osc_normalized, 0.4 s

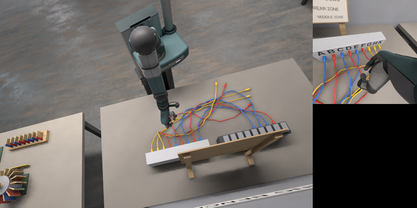R 407 -87 967, 14 46 -88, 41 -83 -38, 5, tips 18 32 106, 18 62 108, 6 43 74. Base. Camera 780 -185 2004, -46 5 -89, 45 87 -18

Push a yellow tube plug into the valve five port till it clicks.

[0.078, 0.375, -0.031, -0.087, -0.044, 0.416, 0.88, 0.000, 0.000, 0.000, 0.000, 0.000, 0.000, 0.000, 0.000, 0.000, 0.000, 0.000, 0.000]
